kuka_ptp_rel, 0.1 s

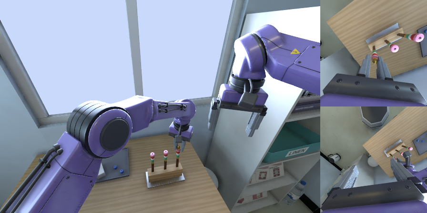R joints 140 24 69 80 90 125 -172, 478 -100 449, 0 0 -100, 0 100 0, 94. L joints 131 -12 21 65 13 -77 36, 587 42 215, 0 0 -100, 20 98 0, 22. Torso joints 719. Base. Camera 138 22 699, 83 21 -51, 24 -97 0

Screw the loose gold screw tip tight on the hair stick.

R: PTP_REL {A1 0.03, A2 -0.08, A3 -0.01, A4 -0.11, A5 0.00, A6 0.07, A7 -0.07}
L: PTP_REL {A1 0.15, A2 -0.33, A3 -0.49, A4 -0.04, A5 0.74, A6 -0.09, A7 11.56}
